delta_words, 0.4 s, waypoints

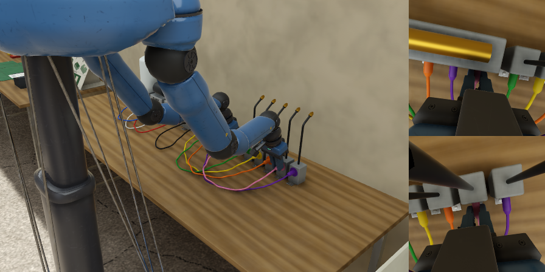R 288 762 1349, 26 94 23, 65 0 -76, 14. L 122 762 1547, 26 94 22, 65 0 -76, 14. Base. Camera 822, 0 43 90, 100 0 0

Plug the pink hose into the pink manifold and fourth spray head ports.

R left 1 up 1 near 1 tipaway 0 open 14 L left 1 near 2 tipaway 0 open 14 B499500500
